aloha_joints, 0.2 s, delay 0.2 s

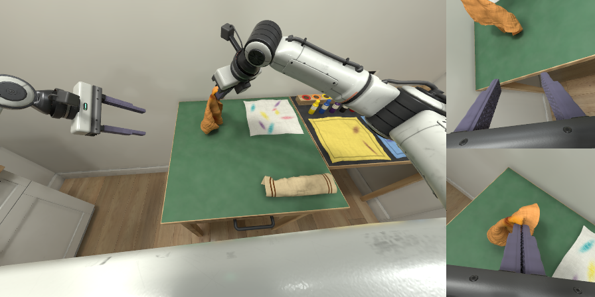R joints 77 28 -70 94 58 -73 34, 616 -43 996, 54 30 -79, 49 -87 0, 2. L joints 69 69 -72 100 105 -52 -78, 542 239 959, 38 -57 -73, -88 2 -48, 69. Torso joints 363. Base. Head -6 54. Camera 142 -7 1322, 58 -6 -81, -10 -100 0
[1.213, 1.196, -1.252, 1.751, 1.829, -0.910, -1.353, 0.54, 1.338, 0.489, -1.217, 1.645, 1.013, -1.270, 0.598, 0.02, 0.363, 0.000, 0.000, 0.000, -0.098, 0.949]

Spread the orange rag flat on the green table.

[1.213, 1.196, -1.253, 1.752, 1.827, -0.910, -1.351, 0.54, 1.325, 0.638, -1.119, 1.871, 1.012, -1.160, 0.578, 0.03, 0.363, 0.000, 0.000, 0.000, -0.101, 0.949]
